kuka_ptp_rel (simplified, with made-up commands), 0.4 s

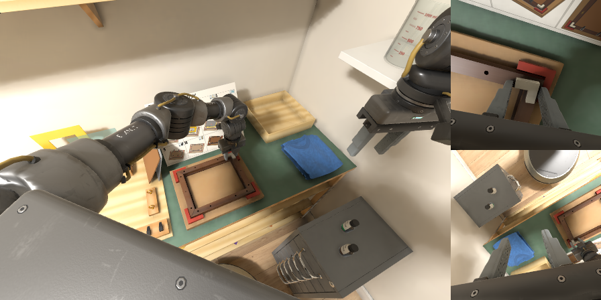R joints 132 24 -114 117 -68 32 157, 450 -170 462, 0 0 -100, -42 91 0, 50. L joints 71 8 -101 43 -66 -6 -7, 621 179 57, 4 3 -100, 72 -69 1, 42. Torso joints 838. Base. Head 20 52. Camera 121 26 767, 58 21 -79, 34 -94 0

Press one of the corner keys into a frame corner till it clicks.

R: PTP_REL {A1 -0.19, A2 -0.18, A3 -0.22, A4 -0.58, A5 -0.03, A6 0.05, A7 -0.48}
L: PTP_REL {A1 -1.24, A2 -3.15, A3 -1.31, A4 -9.43, A5 0.89, A6 5.87, A7 -4.73}
L: GRIP(1.8)
